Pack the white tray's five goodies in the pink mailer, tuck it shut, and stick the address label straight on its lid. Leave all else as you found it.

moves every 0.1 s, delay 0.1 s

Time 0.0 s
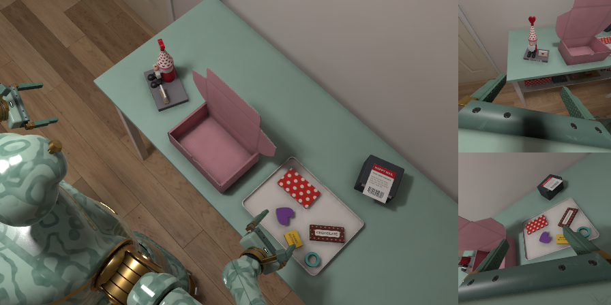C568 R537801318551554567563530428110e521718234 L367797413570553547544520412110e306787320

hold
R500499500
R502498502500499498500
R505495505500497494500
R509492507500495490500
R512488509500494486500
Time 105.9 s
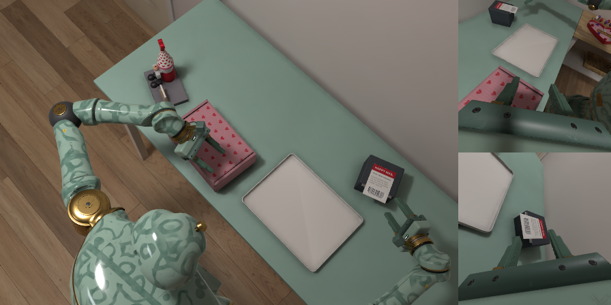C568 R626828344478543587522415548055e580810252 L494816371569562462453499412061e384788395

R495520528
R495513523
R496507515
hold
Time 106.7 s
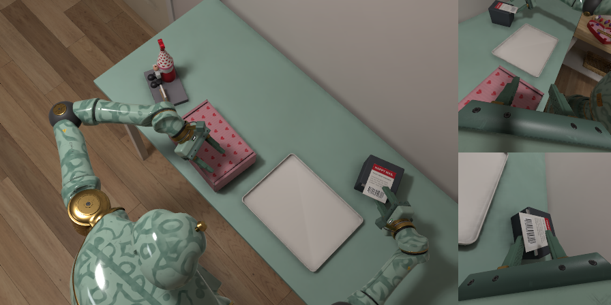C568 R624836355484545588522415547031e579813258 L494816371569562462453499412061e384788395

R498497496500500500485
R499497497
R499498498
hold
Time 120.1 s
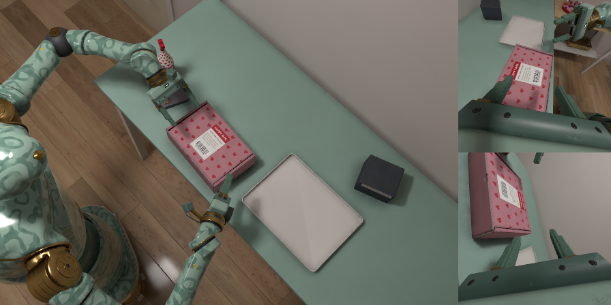C568 R501818359527525593523404519060e452820245 L468814409555561443427502432086e370790462

hold
hold
hold
hold
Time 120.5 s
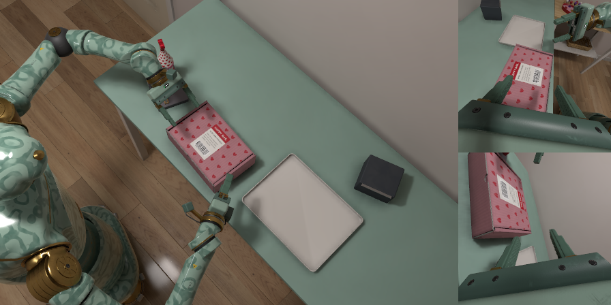C568 R501818359527525593523404519060e452820245 L468814409555561443427502432086e370790462

done
